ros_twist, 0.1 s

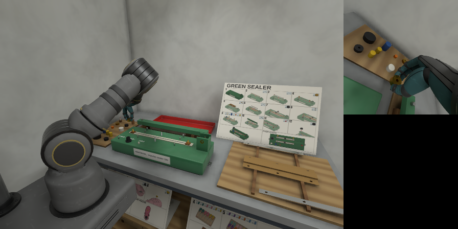R 519 202 98, 1 -1 -100, 23 97 0, 17, tips 13 24 104, 20 54 105, 6 52 105. Base. Camera -162 -403 437, 84 42 -34, 44 -90 -3

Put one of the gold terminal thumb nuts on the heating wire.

twist: {linear: {x: -0.151, y: -0.166, z: 0.049}, angular: {x: 0.00, y: 0.03, z: 1.08}}
gripper: {position: 0.003}
thumb: {thumb_x: 0.000, thumb_y: 0.000, thumb_z: 0.000}
index: {index_x: 0.000, index_y: 0.000, index_z: 0.000}
middle: {middle_x: 0.000, middle_y: 0.000, middle_z: 0.000}
cmd_vel: {linear: {x: 0.000, y: 0.000}, angular: {z: 0.00}}
